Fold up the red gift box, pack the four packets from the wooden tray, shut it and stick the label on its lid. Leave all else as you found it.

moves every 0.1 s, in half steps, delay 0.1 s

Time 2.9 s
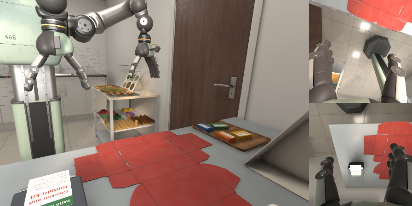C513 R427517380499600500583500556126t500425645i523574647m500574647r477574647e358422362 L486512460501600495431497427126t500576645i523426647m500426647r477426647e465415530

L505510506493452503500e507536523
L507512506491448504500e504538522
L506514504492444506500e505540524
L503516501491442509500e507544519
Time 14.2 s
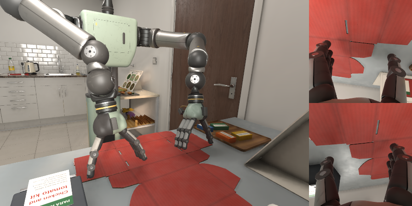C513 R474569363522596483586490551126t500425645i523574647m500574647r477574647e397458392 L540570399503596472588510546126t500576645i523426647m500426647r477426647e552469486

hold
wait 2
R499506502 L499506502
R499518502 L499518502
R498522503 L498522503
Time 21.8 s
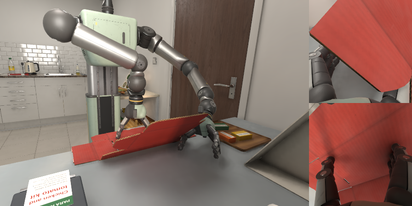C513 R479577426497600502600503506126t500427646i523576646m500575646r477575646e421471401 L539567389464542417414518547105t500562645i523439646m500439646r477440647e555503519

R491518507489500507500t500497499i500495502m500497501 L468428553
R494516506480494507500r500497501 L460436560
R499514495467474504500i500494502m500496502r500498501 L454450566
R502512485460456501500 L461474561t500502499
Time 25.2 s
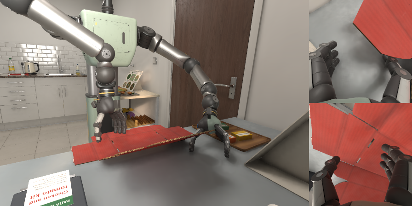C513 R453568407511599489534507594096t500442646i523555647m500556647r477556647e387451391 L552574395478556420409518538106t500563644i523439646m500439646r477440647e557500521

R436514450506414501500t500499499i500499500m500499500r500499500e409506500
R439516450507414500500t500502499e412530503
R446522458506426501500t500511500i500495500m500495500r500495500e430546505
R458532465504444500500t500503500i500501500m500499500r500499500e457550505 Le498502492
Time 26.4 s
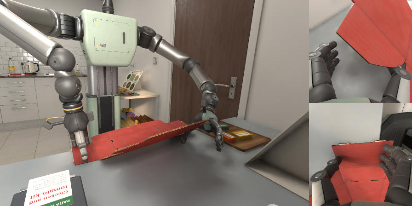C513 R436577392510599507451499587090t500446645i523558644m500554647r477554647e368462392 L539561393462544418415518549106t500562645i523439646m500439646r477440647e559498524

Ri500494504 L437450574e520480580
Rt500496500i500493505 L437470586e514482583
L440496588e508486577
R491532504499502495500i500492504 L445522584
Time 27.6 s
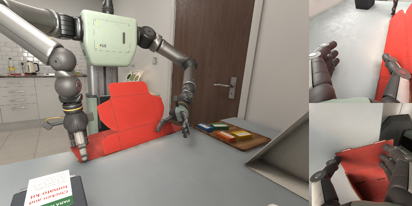C513 R435577392508599509449496586091t500444645i523559646m500553647r477553647e369462392 L519568422461543419415517550106t500562645i523439646m500439646r477440647e559500546

Rr500497500 L498524499
Rt500505500i500493502m500499500r500499500 L498524499
Rt500502500m500500501r500502500 L498518499
Rt500500501i500494502m500501500 L499512502
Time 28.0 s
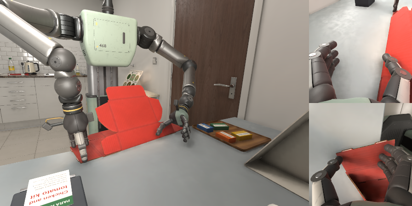C513 R436577392509599509449497586086t500448645i523560645m500551647r477550647e369462392 L519572422461543419415517550106t500562645i523439646m500439646r477440647e558502545

Rr500503500
Rt500499500m500502500 Lt500502500
hold
Rt500499500i500495502 L499510502
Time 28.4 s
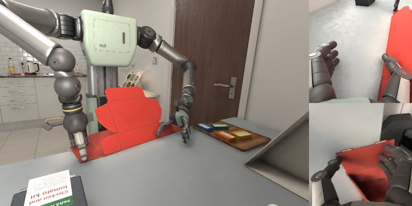C513 R435577392509599509449497586087t500447645i523560644m500551646r477552647e368462392 L519573422461543419415517550105t500562645i523439646m500439646r477440647e558502545

Rr500501500 L499512502
Rt500499500m500503500 L499514502
Lt500503500
hold
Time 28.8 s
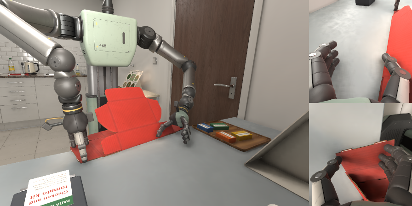C513 R435577392509599509449497586087t500446645i523559644m500551646r477553647e368462392 L520574421461543419415516550105t500561645i523439646m500439646r477440647e557503545

L496508502
L493500512499496497500t500504499
L483486532499490497500e505486531
L476470548499486497500
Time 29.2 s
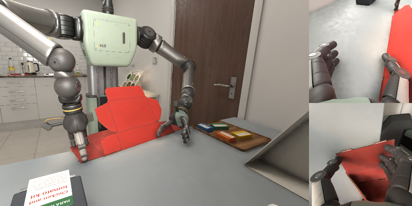C513 R435577392509599509449497586088t500446645i523560644m500551646r477553647e368462392 L519573423462543418414516548105t500562645i523439646m500439646r477440647e557502546

Ri500495503 L475464553499486497500
L477462549498486499500
L479460548498484499500
L490452529500486500500
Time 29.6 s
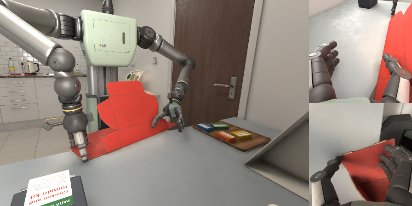C513 R435577392509599509448497586090t500446645i523560644m500554646r477553647e368462392 L514564436473543414409518537107t500564645i523439646m500439646r477440647e559495559

L515436490500492500500t500501499
L544436449t500500499
L564464420
L574500407t500499500e506516436
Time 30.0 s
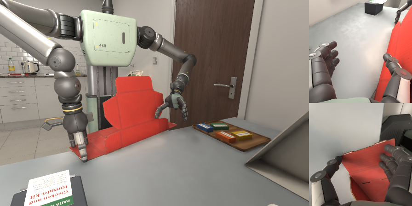C513 R435577392509599509449497586090t500446645i523560644m500554646r477553647e369462392 L522553427476543413408518534108t500564644i523439646m500439646r477440647e561492557

L574534407t500499501e498530425
L558542425t500498501
L526524464
hold
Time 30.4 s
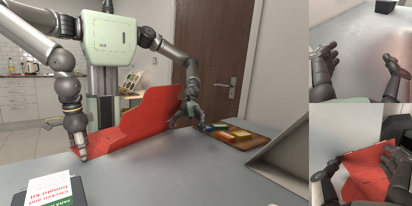C513 R435577392509599509449497586090t500447645i523561644m500554646r477553647e368462392 L534559412476543413408517534106t500563645i523439646m500439646r477440647e560497544

hold
hold
hold
L511520532500490500500
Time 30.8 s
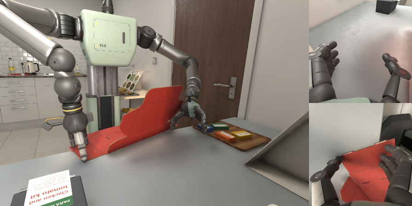C513 R435577392509599509449497586090t500446645i523561644m500554646r477553647e369462392 L534559413476543413408517534106t500563645i523439646m500439646r477440647e560497545

L519532562500482500500
L496508565501484498500
L463470550
L439450547500496500500
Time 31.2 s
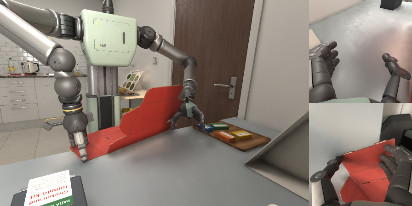C513 R435577392509599509449497586090t500446645i523560644m500554646r477553647e368462392 L534560425485543411405518525106t500563645i523439646m500439646r477440647e560494555

L427448552500498500500
L421462562
L420482571
L426508570e493496528
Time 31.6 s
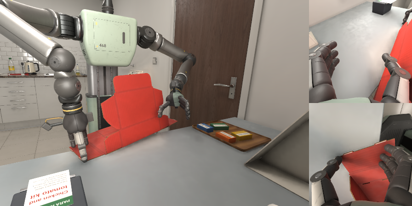C513 R435577392509599509449497586090t500446645i523561644m500554646r477553647e369462392 L518552439486543411405518524105t500562645i523439646m500439646r477440647e559489565

L434532561
L454550542t500501500
L473556521
L489552507
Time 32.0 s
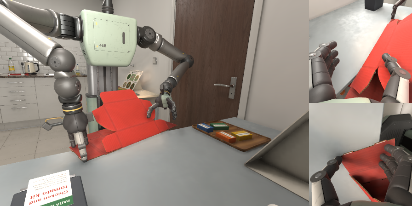C513 R435577392509599509449497586090t500446645i523561644m500554646r477553647e369462392 L508560448486543411404517524105t500562645i523439646m500439646r477440647e557492567

L496548502
L499548502t500503499
L501548503
L503550502t500506499
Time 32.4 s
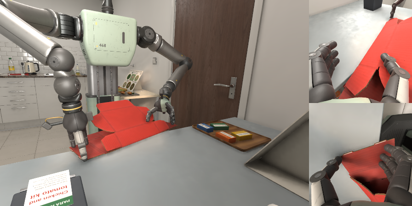C513 R435577392511599507449500586090t500446644i523560645m500554646r477553647e368462392 L507564448484540410404513524102t500559645i523439646m500439646r477440647e556496566

L504556500t500507499
L505560499t500507499
R498532503 L504562500t500507499
L503558499
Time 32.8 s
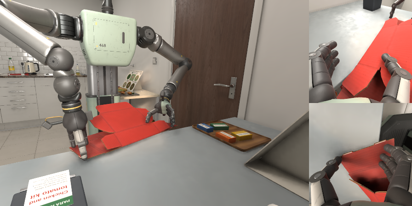C513 R435576393512599505449502586091t500445644i523560645m500554646r477553647e366462392 L507567448481539410403509524105t500561644i523439646m500439646r477440647e555498566

Lt500506500
hold
Lt500505501
L503550499
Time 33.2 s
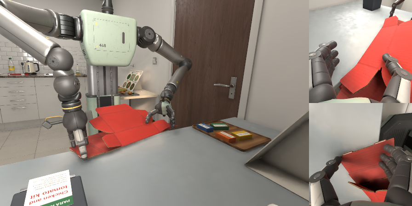C513 R435576393513599504449503586091t500445644i523560645m500554646r477553647e366462392 L507567448480539410403508525106t500562644i523439646m500439646r477440647e555498566

hold
Lt500505501
L501548498
hold
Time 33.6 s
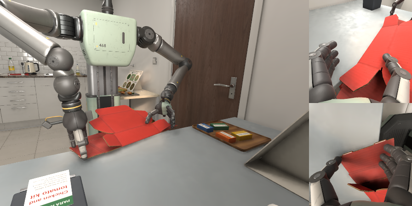C513 R435576393512599504449503586091t500445644i523560645m500554646r477553647e366462392 L508568448480540410403508525107t500564645i523439646m500439646r477440647e555498566

hold
Lt500503500
hold
hold
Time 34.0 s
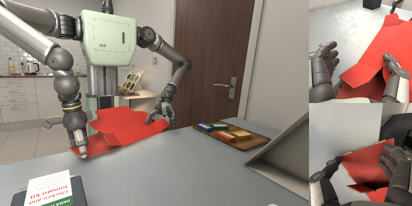C513 R435576393512599504449502586091t500445644i523560645m500554646r477553647e366462392 L508568448480540410403508525108t500564645i523439646m500439646r477440647e555498566

L500542496503498476500t500502500
Lt500501500
hold
hold
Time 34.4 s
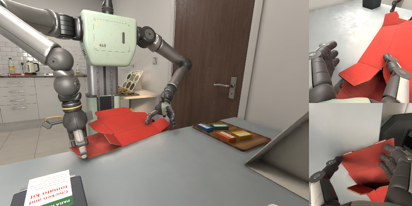C513 R435576393512599505449502586091t500445644i523560645m500554646r477553647e366462392 L507569448480540410404509525108t500565645i523439646m500439646r477440647e555498566

Lt500500501
L502540497t500499500
hold
hold
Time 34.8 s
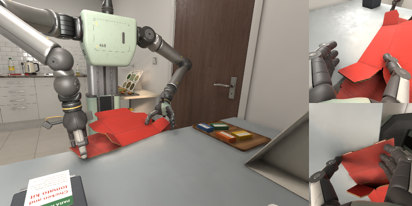C513 R435576393512599505449502586091t500445644i523560645m500554646r477553647e366462392 L507569448480540410404509525108t500564644i523439646m500439646r477440647e555498566

Lt500498501
hold
hold
Lt500497501
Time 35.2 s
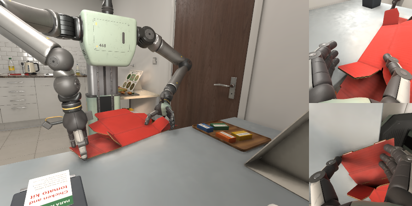C513 R435576393512599505449502586091t500445644i523560645m500554646r477553647e366462392 L507569448481540410404510525108t500565644i523439646m500439646r477440647e555499566

Lt500497502
Lt500496502
hold
Lt500495502
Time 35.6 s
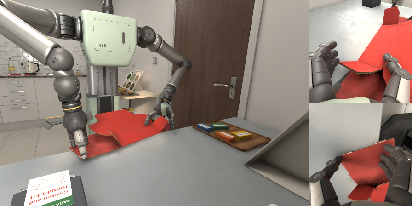C513 R435576393512599505449501586091t500446644i523560645m500554646r477553647e367462392 L507570448481541411404510525108t500565645i523439646m500439646r477440647e555499566

hold
Lt500494502
hold
Lt500493501
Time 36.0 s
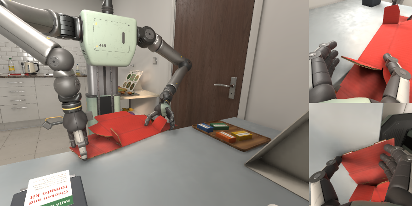C513 R435577393511599506449501586091t500446644i523560645m500554646r477553647e367462392 L507570449481541411404511525108t500565645i523439646m500439646r477440647e554499566

hold
Lt500492501
hold
Lt500492502
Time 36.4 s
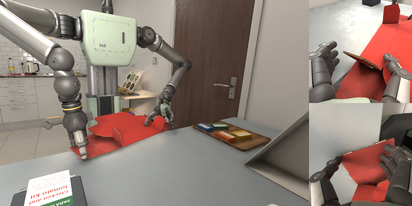C513 R435577393511599506449500586090t500446644i523560645m500554646r477553647e367462392 L507571449481541411404512525108t500565644i523439646m500439646r477440647e554499565

Lt500491502
hold
L509516493
L508494495t500490502
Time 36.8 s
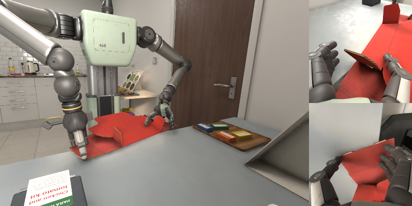C513 R435577393511599507449500586091t500446644i523560645m500554646r477553647e367462392 L507571449482542411404512525108t500564644i523439646m500439646r477440647e554499566

L509468493
L508446491
L517434482t500496501
L532430466t500500501
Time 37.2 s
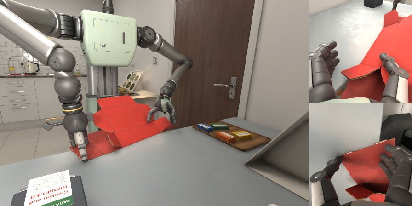C513 R435577392509599509450497586090t500447644i523561644m500555646r477553647e369462392 L509561447485543411404517524099t500555646i523439646m500439646r477440647e557494567

L552438445t500504499e524464479
L569470427t500506499
L578504421t500506498
L577532422
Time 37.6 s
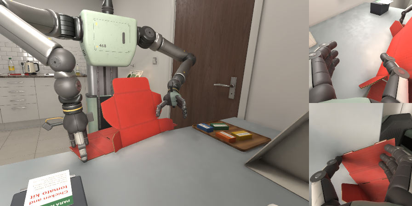C513 R435577392509599509450497586090t500446645i523561644m500554646r477553647e369462392 L523553432485543411405518524103t500560646i523439646m500439646r477440647e560491561

L564542436
L535528465
hold
L497500501
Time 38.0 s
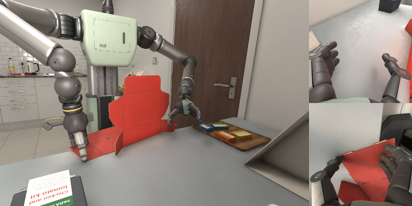C513 R435577392509599509450497586090t500446645i523561644m500554646r477553647e368462392 L532559424485543411405518524105t500562645i523439646m500439646r477440647e560495555

hold
hold
hold
L498502499
L497502498
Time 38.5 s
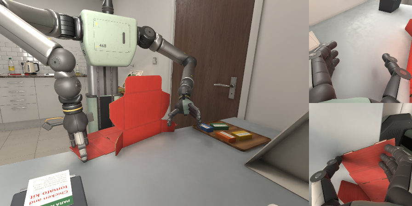C513 R435577392509599509450497586090t500446645i523561644m500554646r477553647e368462392 L532559424485543411405518524106t500562645i523439646m500439646r477440647e560495555

hold
hold
L533494531529506490500
L566488565559510479500t500504500i500497500m500497500r500496500
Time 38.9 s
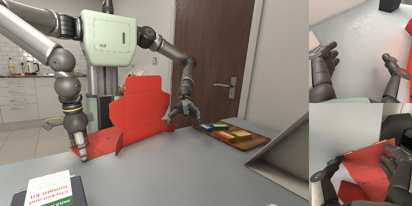C513 R435577392509599509450497586090t500446645i523561644m500554646r477553647e368462392 L532560425485545412405517525106t500562645i523439646m500439646r477440647e560495555

L575480585569512474500t500507500i500493500m500493500r500493500
L557482588566516472500t500509501i500490500m500490500r500491500
L532478591548538463500t500508501i500494501m500494501r500490500
L504476595526562460500i500494500m500494500
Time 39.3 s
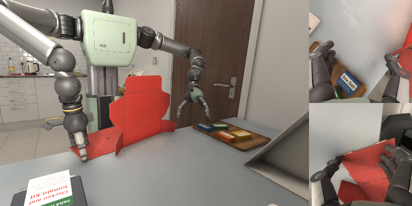C513 R435577392509599509450497586090t500446645i523561644m500554646r477553647e368462392 L547556446490583446417523550123t500571645i523430646m500430646r477430647e566477556

L481478598517574459500t500505500i500496500m500496500
L468478597515578460500
L453484586514576462500
L443494573513574466500
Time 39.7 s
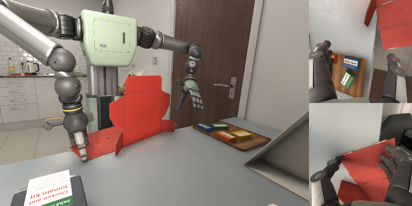C513 R435577392509599509450497586090t500446645i523561644m500554646r477553647e368462392 L542552464491591459458534584126t500575645i523426646m500426646r477426647e565471563

L429506556510564476500
L421514539507552488500e503510483
L409524527508546495500e507522465
L402530516508546495500
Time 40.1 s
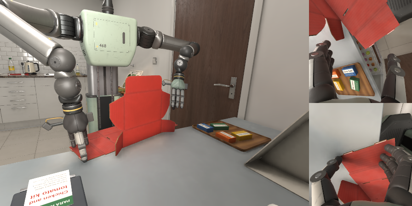C513 R435577392509599509450497586090t500446645i523561644m500554646r477553647e369462392 L524555476488595470508531595126t500576645i523426646m500426646r477426647e566471561

L397534513508546495500
L397532513507544497500
L400532512507544497500
L405534511507542497500
